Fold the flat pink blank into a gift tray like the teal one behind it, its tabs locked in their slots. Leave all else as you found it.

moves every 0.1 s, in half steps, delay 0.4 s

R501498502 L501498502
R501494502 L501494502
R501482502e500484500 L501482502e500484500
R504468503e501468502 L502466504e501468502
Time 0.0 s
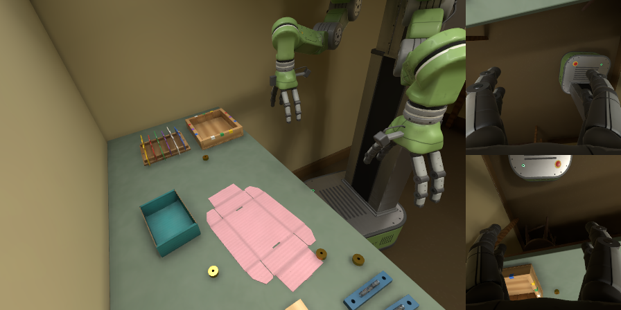C536 R539597443500600500523500403126t518426647i518574647m482574647r482426647e590550499 L585597345500600500477500597126t518574647i518426647m482426647r482574647e621553410

R503452501e500456500 L502452504e500456500
R504446503e500452500 L504446503e500452500
R501448502e500452500 L503448501e499450498
R499450503e500452500 L501448502e499450498
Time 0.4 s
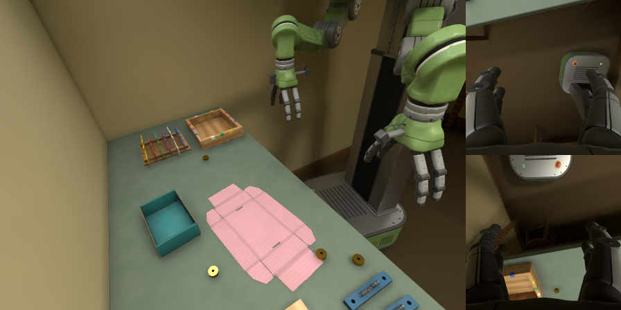C536 R539595443500600500523500403126t518426647i518574647m482574647r482426647e590549499 L585595345500600500477500597126t518574647i518426647m482426647r482574647e621552410

R501452502e500452500 L501450502e500452500
R501452502e500452500 L501450502e500452500
R502452504e500452500 L501452502e500452500
R502456504e501454502 L501456502e500456500
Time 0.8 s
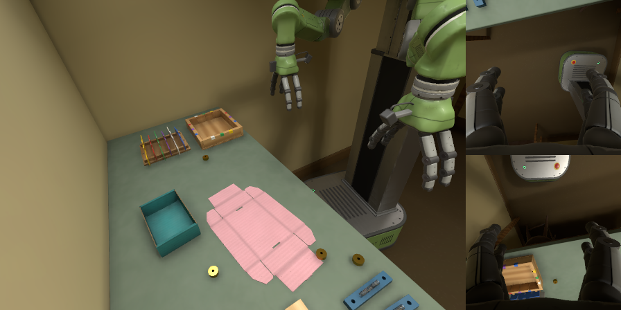C536 R539583443500600500523500403126t518426647i518574647m482574647r482426647e590537499 L585583345500600500477500597126t518574647i518426647m482426647r482574647e621540410

R503468501e501462502 L503468501e501464502
R503484501 L503484501
hold
hold
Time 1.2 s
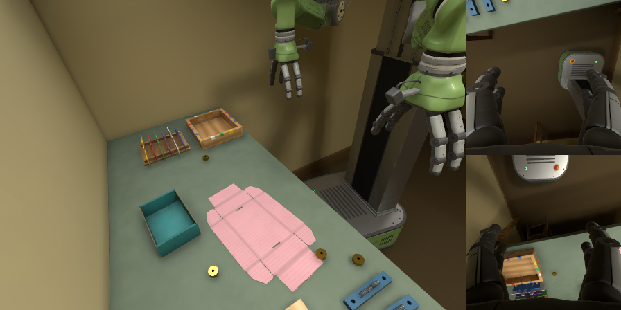C536 R539574443500600500523500403126t518426647i518574647m482574647r482426647e589529499 L585574345500600500477500597126t518574647i518426647m482426647r482574647e621532410

hold
hold
L502496504
hold
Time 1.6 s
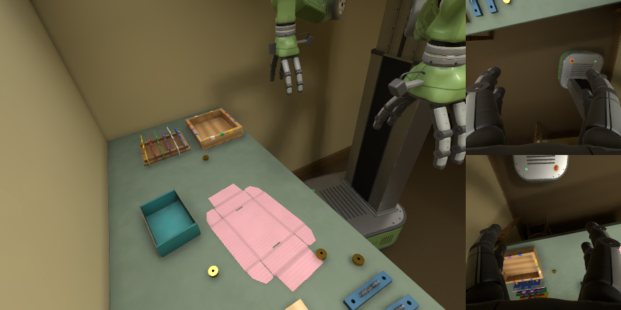C536 R539571443500600500523500403126t518426647i518574647m482574647r482426647e590525499 L585572345500600500477500597126t518574647i518426647m482426647r482574647e621528410

hold
hold
hold
hold
hold
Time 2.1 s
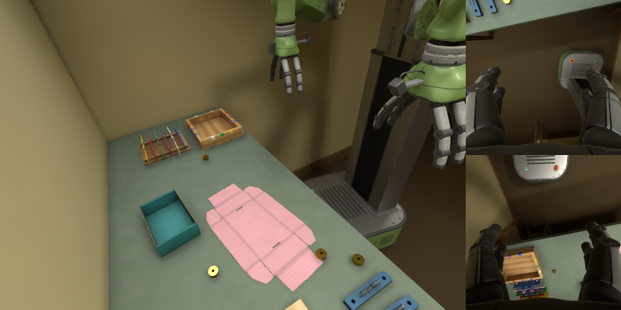C536 R539571443500600500523500403126t518426647i518574647m482574647r482426647e590525499 L585571345500600500477500597126t518574647i518426647m482426647r482574647e621528410

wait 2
R498510505 L483504502499540498500t500498500i500502500m500502500r500498500
R495520512 L462512501497580495500t500497501i500505502m500505502r500495502
R486530521501500502500 L438520507495600496500t500487504i500519505m500519505r500481505
R480534531503500501500 L422522515495602496500t500496500i500504500m500504500r500496500
R474532538 L415524528497602495500t500494499i500505498m500505498r500495498
R471524544 L418522538497600495500t500495498i500503497m500503497r500497497
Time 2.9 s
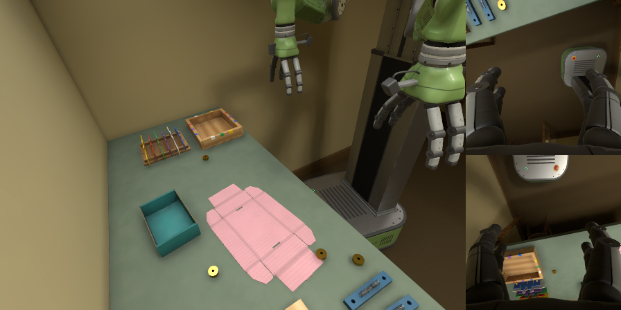C536 R539573444500600500523500403126t518426647i518574647m482574647r482426647e590525499 L583572345501600500495500600126t518573647i518427647m482427647r482573647e621528410

R469514545501500502500 L425518550495600496500t500493499i500507498m500507498r500493498
R470508547 L429514559495600496500t500492499i500509499m500509499r500491499
R471504544 L435512567497600495500t500492500i500504500m500504500r500496500
R474502541503500501500 L441512573498600496500t500493500i500506500m500506500r500494500
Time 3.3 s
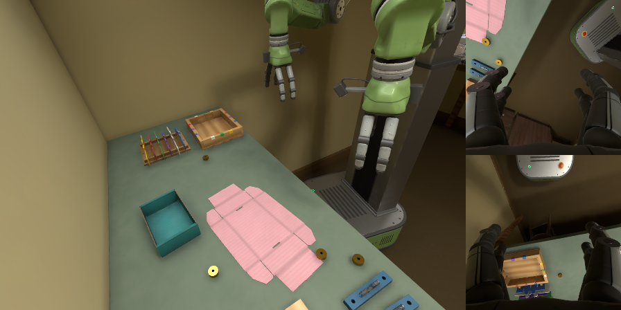C536 R534579450500600501523501403126t518426647i518574647m482574647r482426647e590528501 L567577348504600495562501578111t518564648i518437648m482437648r482563648e616533406

R480500531 L447510577498602496500t500493500i500505500m500505500r500495500
R484498522 L453508580497602495500t500493500i500507500m500507500r500493500
L459506582497600495500t500493499i500508498m500508498r500492498
L463504586497600495500t500494497i500507499m500507499
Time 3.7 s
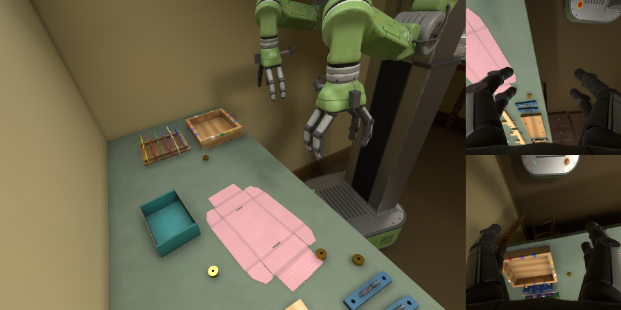C536 R527581459500600502523502403126t518426647i518574647m482574647r482426647e589529503 L552580360503599490598499518092t518554647i518446647m482446647r482554647e612537408

L469502588499600494500t500494495i500506496m500506496r500494496
L472502591499600494500t500494493i500509491m500509491r500492491
L477500591498602496500t500494492i500510486m500510486r500493491
L481502591498602496500t500494491i500506491m500506491r500494491
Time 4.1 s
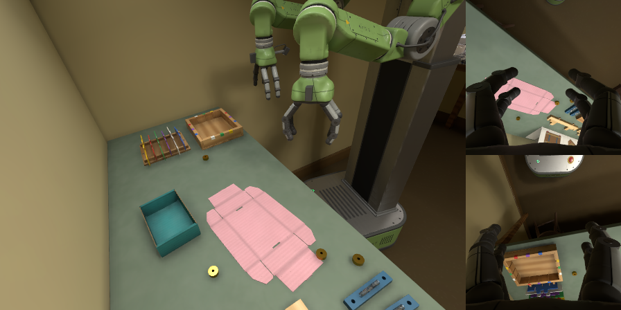C536 R524581462499600503523503403126t518426647i518574647m482574647r482426647e588528503 L542583377499599487585494448075t518545646i518455646m482455646r482545646e612540411

L487500592499600494500t500491492i500503494m500503494r500496494
L489498593499600494500i500504497m500504497r500496495
L494498593497600495500t500495497i500504498m500504498r500496497
L497498591497600495500t500498499i500504499m500504499r500496498
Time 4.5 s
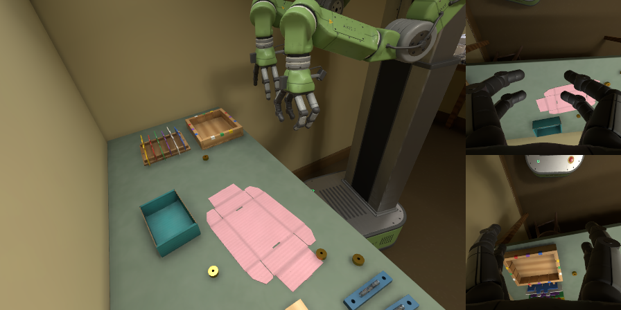C536 R524581462499600503523503403126t518426647i518574647m482574647r482426647e588528503 L536583395493599488529490405054t518537637i518466634m482466634r482536637e613542414

L502496587497600495500t500502504i500506498m500506498r500494498
L505496576499600494500t500506503i500501500m500501500r500498500
L506496560499600494500t500500499
L506498542497594495500t500497497
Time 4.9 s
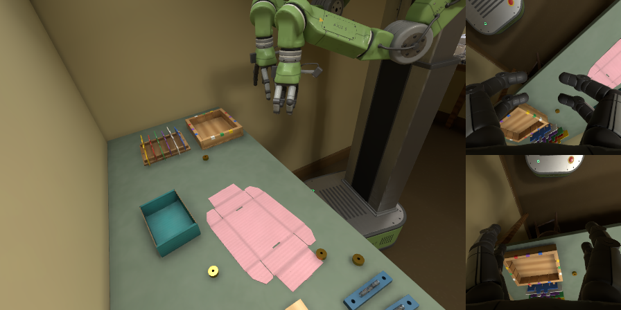C536 R524581462499600503523503403126t518426647i518574647m482574647r482426647e588528503 L533583415490599491459488410042t518528631i518470631m482470631r482531631e613543417

L505498522498562496500t500498498i500504499m500504499r500496499
Lt500492496i500513495m500513495r500487495
L503500501t500499500i500499501m500499501r500501501
Li500495502m500495502
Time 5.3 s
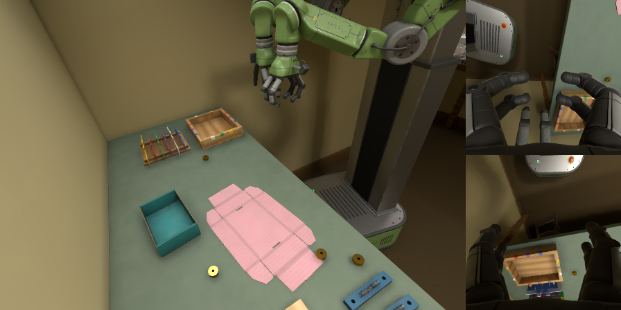C536 R524581462499600503523503403126t518426647i518574647m482574647r482426647e588528503 L534582429490599496409490459043t518531632i518472630m482472630r482528630e612544419

hold
hold
L503498501i500499500m500499500r500501500
R504498503
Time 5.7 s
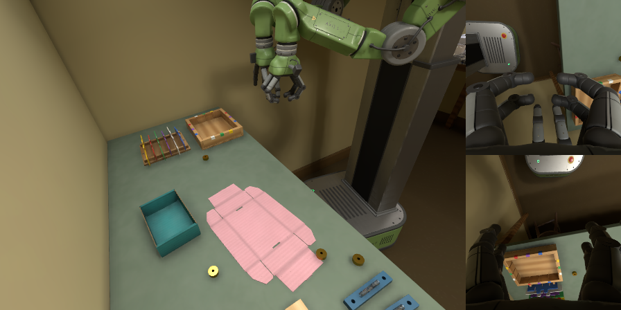C536 R524581462499600503523503403126t518426647i518574647m482574647r482426647e588528503 L534583431491600497403491477033t518526630i518477629m482477629r482523629e612545419

L503498501
hold
hold
B502501502
B508506507
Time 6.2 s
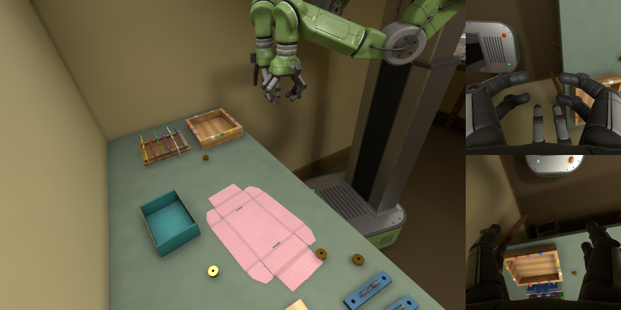C536 R525581462499600503523503403126t518426647i518574647m482574647r482426647e589528504 L534582431491600497403491477040t518528631i518472631m482472631r482528631e612545419

B518512514
B528519522
B536526530
L495504489 B543532536
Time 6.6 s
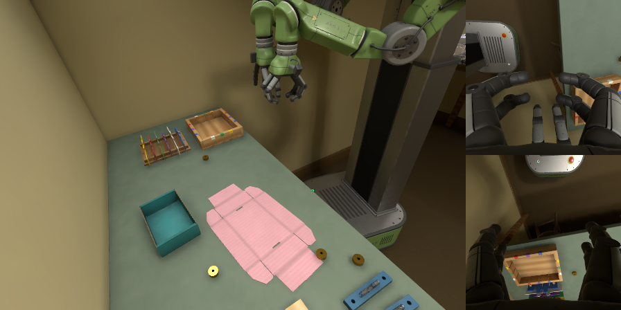C536 R525581462499600503523503403126t518426647i518574647m482574647r482426647e588528503 L535582431491600497403491477040t518528631i518472631m482472631r482528631e612545419

B549536540
B553538544
B555541547
B555542547
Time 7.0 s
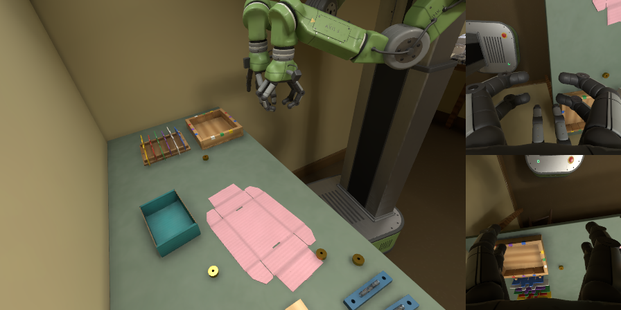C536 R516581444499600502530502405126t518426647i518574647m482574647r482426647e578528491 L528582413491600496405490470040t518528631i518472631m482472631r482528631e607545408

B555541546
B553539545
B549536542
B544532537
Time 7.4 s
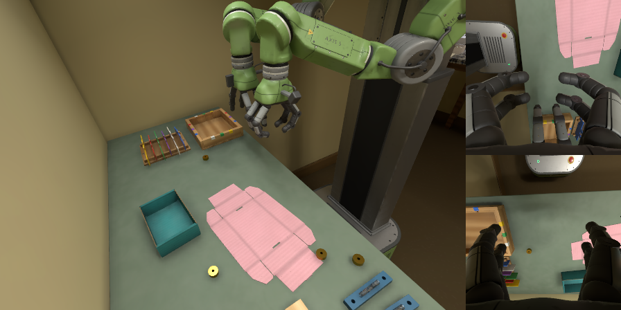C536 R502581407499600502542503409126t518426647i518574647m482574647r482426647e559528464 L518582378492600496410491458040t518528631i518472631m482472631r482528631e598545385

B537526531
B529520524
B520514516
B510508508
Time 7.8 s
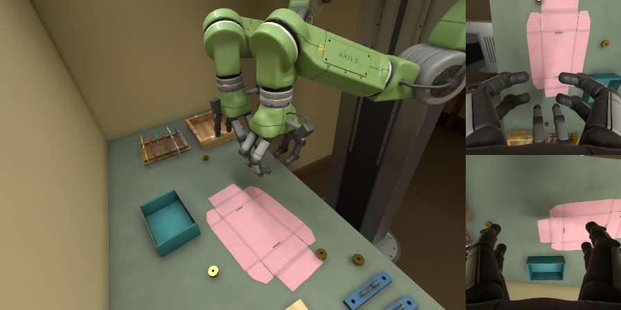C536 R495581370499600503553503415126t518426647i518574647m482574647r482426647e544528433 L514583343493600495416491447040t518528631i518472631m482472631r482528631e592545360

hold
hold
hold
hold
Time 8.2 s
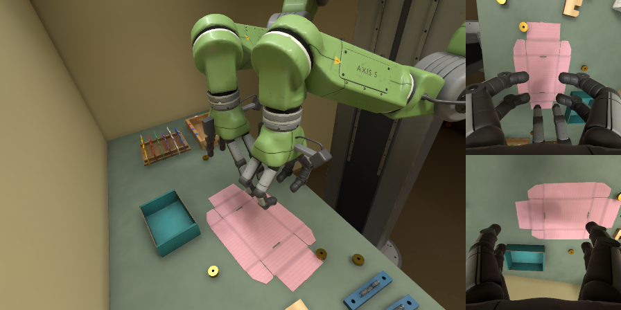C536 R492581351498600503558503419126t518426647i518574647m482574647r482426647e537528415 L514583326493600495419491442040t518528631i518472631m482472631r482528631e590545345

hold
hold
hold
hold
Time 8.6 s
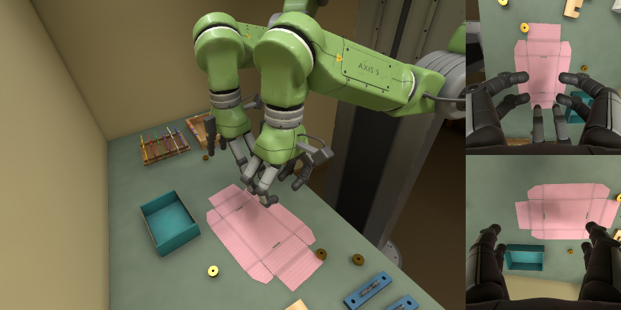C536 R493581352498600502558503419126t518426647i518574647m482574647r482426647e536528414 L514582327493600494419490442040t518528631i518472631m482472631r482528631e590545345

hold
hold
R501518502 L506514508
R498540501 L512532514
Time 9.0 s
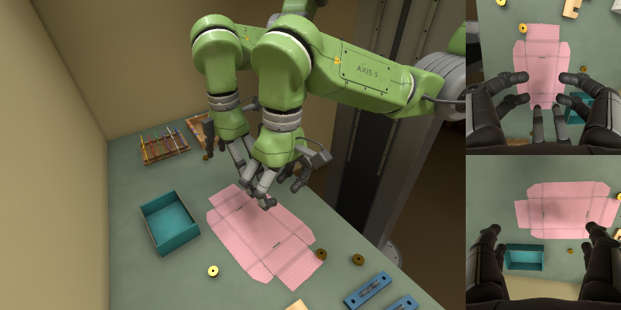C536 R492581351498600502558503419126t518426647i518574647m482574647r482426647e536528414 L514582326493600494419491442040t518528631i518472631m482472631r482528631e590545344

R497564499 L519554524
R498578501 L524566533
R499588503 L528574537
R497588504 L528572537501502502500
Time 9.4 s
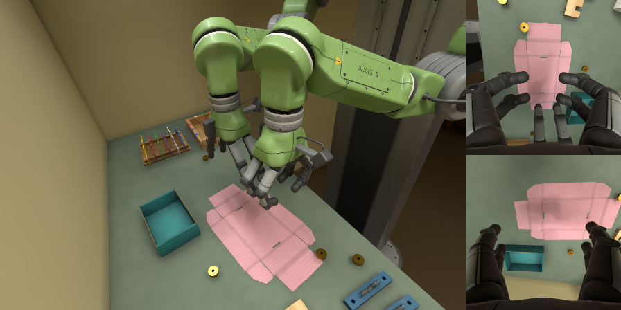C536 R493584352498600502558503419126t518426647i518574647m482574647r482426647e536529414 L515584327493600494419491442040t518528631i518472631m482472631r482528631e591545345

R496584502 L525568532
R498574501 L522562529
R500558500 L517548525
R501542502501502502500 L514534518
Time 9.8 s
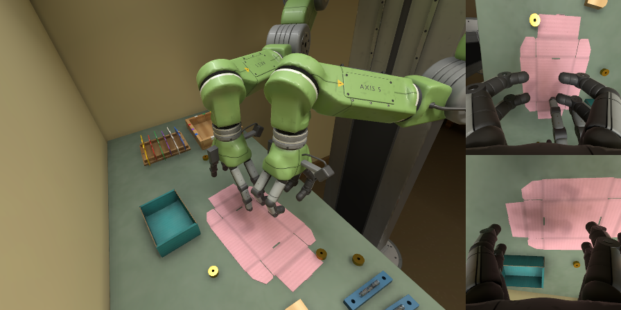C536 R492600352499600503558503419126t518426647i518574647m482574647r482426647e536535414 L519598334493600494419491442040t518528631i518472631m482472631r482528631e598548346

R501526502 L507518510
R501516502498500501500
R501510502
R501508502
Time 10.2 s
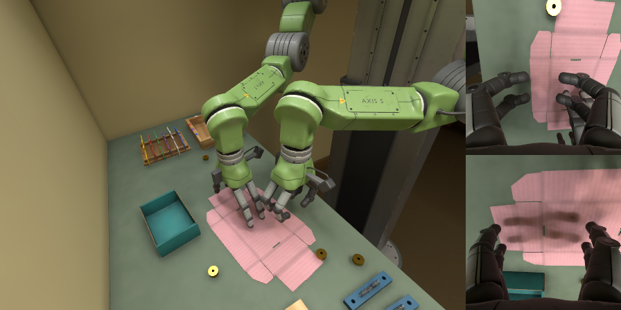C536 R491614352499600503558503419126t518426647i518574647m482574647r482426647e535539413 L523610339493600494419491442040t518528631i518472631m482472631r482528631e604550347

hold
R503506501
hold
hold
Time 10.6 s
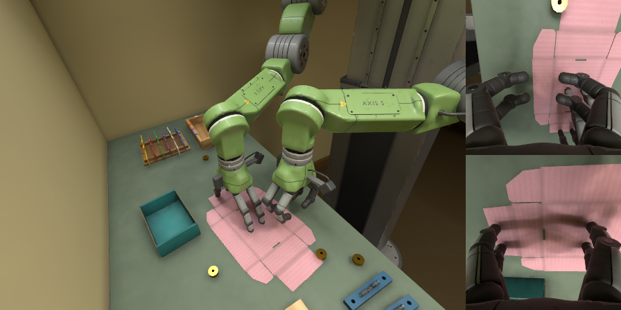C536 R491618352498600502558503418126t518426647i518574646m482574646r482426647e535541413 L524611340492600495419491442040t518528631i518472631m482472631r482528631e605550347

hold
hold
R493504513503500501500 L492504511
R483506524 L483512524
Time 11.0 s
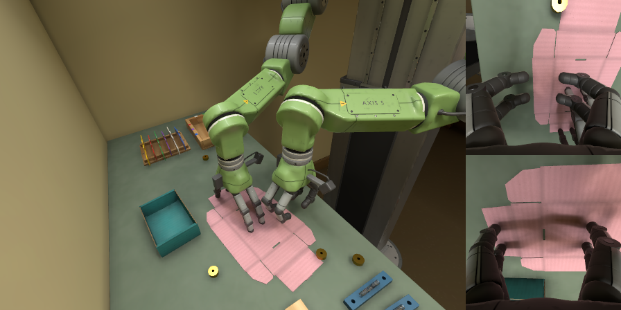C536 R491618352499600501558502418126t518426647i518574646m482574646r482426647e535541413 L523611340492600495419491442040t518528631i518472631m482472631r482528631e605550347

R472506537500500500500i500498501m500498501 L474518536
R467506544500498500500 L468522543500498500500
R469506541500498500500i500496502m500496502 L470518538
R480506531500498500500 L479514529
R489506519i500495502 L490506516
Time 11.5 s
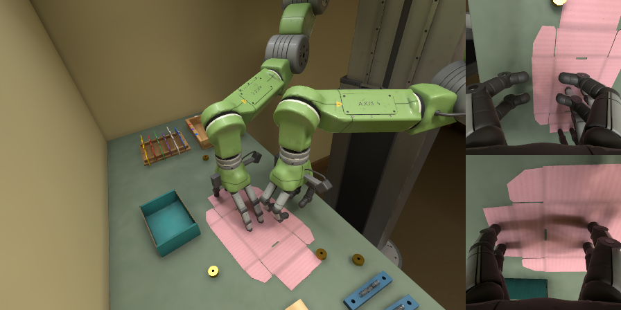C536 R489618353499600501558501418126t518426647i518576646m482576646r482426647e535541414 L522613342492600495419491442040t518528631i518472631m482472631r482528631e603551347

Rm500496501
L500498500
R503508505
Ri500495501
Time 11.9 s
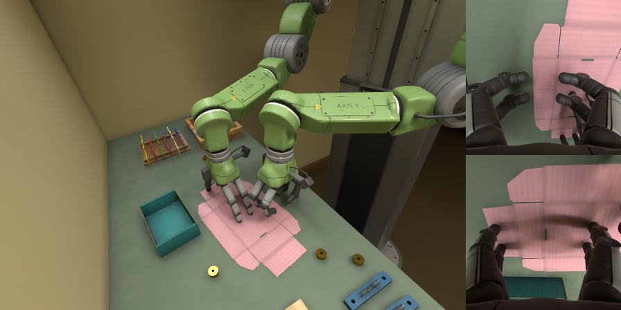C536 R483618360499600500559500419126t518426647i518576646m482575646r482426647e535541416 L516616349493600494419491442040t518528631i518472631m482472631r482528631e597551347

hold
hold
Ri500496502m500496502 L498500501
Ri500496502
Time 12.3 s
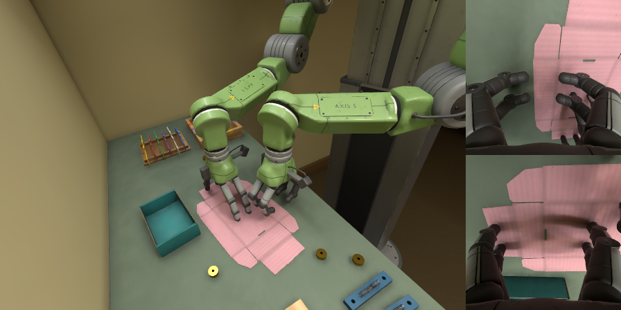C536 R483618361499600500559500419126t518426646i518575646m482574646r482426646e535541416 L516617350492600495419491442040t518528631i518472631m482472631r482528631e597551347

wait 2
R503510505
R504516507
R506522508503498501500
R506526508504498500500t500501500
R507528510505498502500t500502501
R507530510i500495502
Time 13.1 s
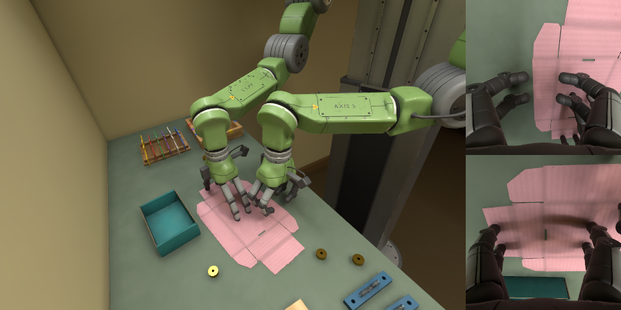C536 R483618361499600499559500419126t518426646i518574646m482574647r482426646e535541416 L515617350492600495419491442040t518528631i518472631m482472631r482528631e597551347

R510532511508498503500i500495503m500495502r500501501
hold
Ri500494503
Rt499502501
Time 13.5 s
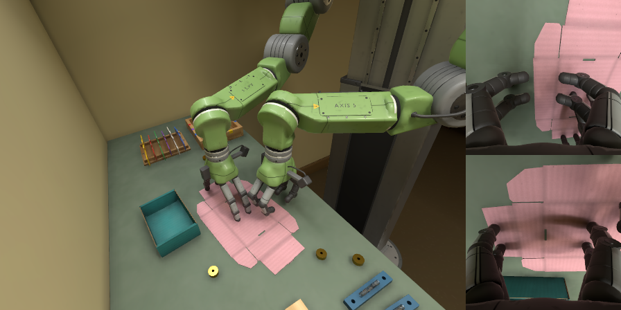C536 R483618361499600499559500419126t519425646i518575646m482575646r482425646e535541416 L516617350492600494419490442040t518528631i518472631m482472631r482528631e597551347

hold
hold
Ri500494502m500495502r500502500 L504508498500498500500
L508518498
